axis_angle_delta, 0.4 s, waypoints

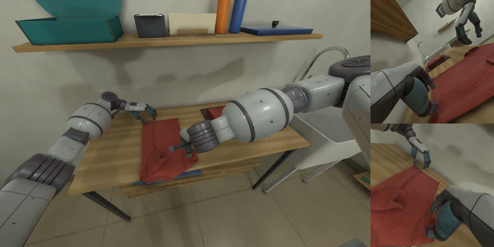R 563 -128 82, 0 1 -100, 100 -6 0, 42, tips 21 27 153, 30 89 155, 6 90 154. L 881 36 53, -2 -41 -91, 7 91 -41, 39, tips 21 -28 153, 30 -87 155, 6 -87 154. Base. Camera 218 -22 593, 71 -20 -68, -27 -96 0

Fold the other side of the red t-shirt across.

right position: 0.0 0.0 0.0; rotation: -0.61 0.78 -0.16 0.2; gripper: 4.3; thumb: 0.0 0.0 0.0; index: 0.0 0.0 0.0; middle: 0.0 0.0 0.0
left position: -0.2 -1.9 3.1; gripper: 3.9; thumb: 0.0 -0.1 0.0; index: 0.0 0.1 0.0; middle: 0.0 0.1 0.0
base: 0.0 0.0 0.0
